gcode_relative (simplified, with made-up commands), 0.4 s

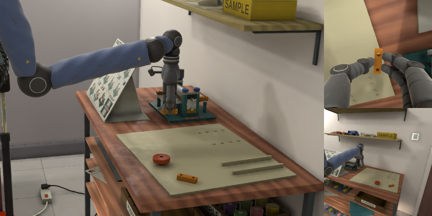R 662 -601 855, 0 -1 -100, 85 53 -1, 13, tips 0 -18 176, 15 17 178, -15 17 178. Base. Camera -1007 -1558 1464, 82 49 -30, 52 -85 4

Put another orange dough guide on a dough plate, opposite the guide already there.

G91 G1 X82.4 Y49.1 Z17.5 A1.0 B0.0 C10.4 S0.3
